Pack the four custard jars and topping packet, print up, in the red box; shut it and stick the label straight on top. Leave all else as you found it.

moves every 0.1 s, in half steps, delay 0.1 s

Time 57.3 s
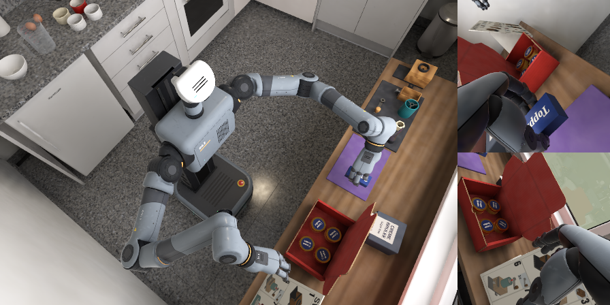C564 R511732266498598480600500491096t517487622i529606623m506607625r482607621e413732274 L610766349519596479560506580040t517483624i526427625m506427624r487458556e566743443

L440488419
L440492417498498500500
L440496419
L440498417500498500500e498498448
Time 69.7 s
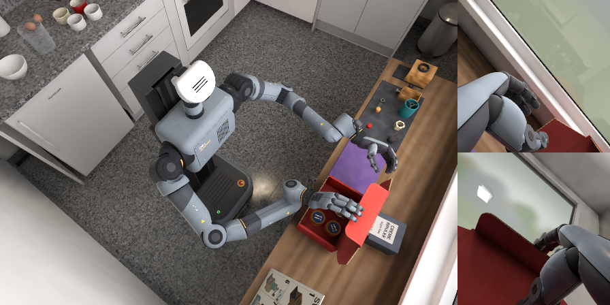C564 R587746308580516442513401490096t517489622i528597626m506605625r482604621e467762295 L627746349503506400400493497037t517480623i526426624m506426624r485425621e544776459

R481502512i499493501
R469482519t500507501i500498501m500498500r500498500e486500488
R455468522506500499500t500513501i500505499m500492500r501493500e481500485
R449464516513498497500t500515501i501506499m500488500r501489500
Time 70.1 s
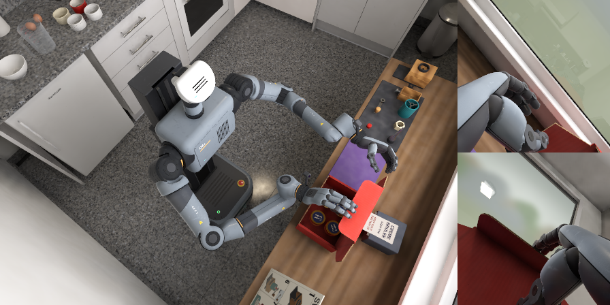C564 R582745312579520443516402487090t517493623i528596627m506604625r482603621e465763294 L627746349503506400400493497038t516480623i526426624m506426624r485425621e544776459

R449472491529492493500t500513500i501505499m500488500r501489500
R453482466545488486500t500513500m500488500r500501500
R457490448554486482500t500514500m500488500
R460494439558486481500t500508500m500501500e439516487
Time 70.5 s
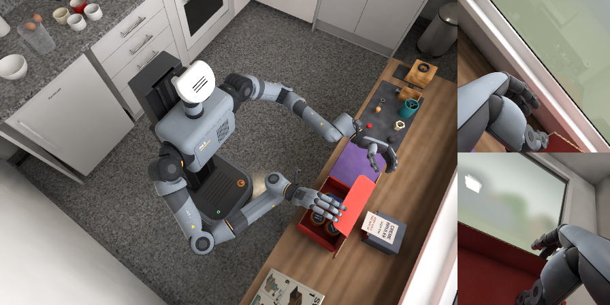C564 R571740309585528455511408463067t517511624i528600625m506589625r483596622e456766291 L627745349503506400400493497038t516480623i526426624m506426624r485425621e545776459

R463496433560486482500t500505500m500503500e437514489
R465498432561486480500r500501500e440516493
R472500431561486480500e443518496
R478500431560486482500t500501500e451516500
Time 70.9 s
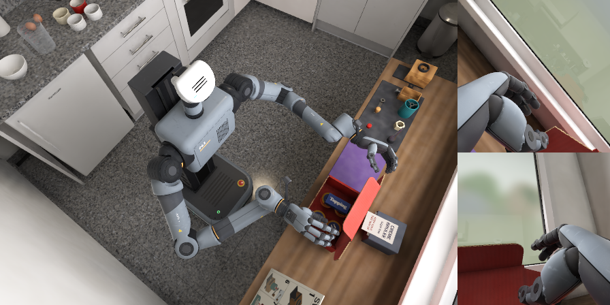C564 R564739297592531476506429430061t517518624i528600625m506590625r483598621e443770288 L627746349503506400400493497038t516480623i526426624m506426624r485425621e544775459

R489504429561484480500r500501500e460512503
R501508428561484480500 L500500502
R513514429558486481500
R520518435558486483500i501500500m500499500r500501500
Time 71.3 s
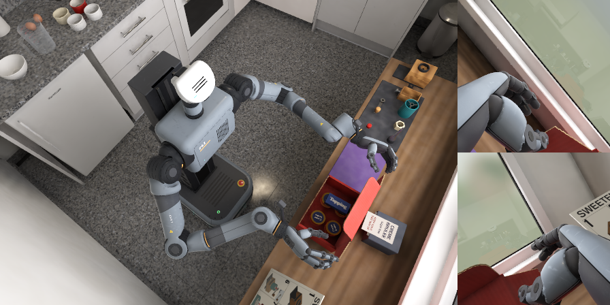C564 R562740280598521504510473404060t517518624i528600625m506590625r483599622e434773289 L627746350503506400400493497038t516480623i526426624m506426624r485425621e544776459

R522518446551488484500t501510498i500494501m500496499r500499500e506508508 L500500498
R518516459540492487500t500501500i500498499m500495500r500496499e509504504
R512510478520496493500i500495498m500491500r501491499
Ri500497498m500488500r501489500
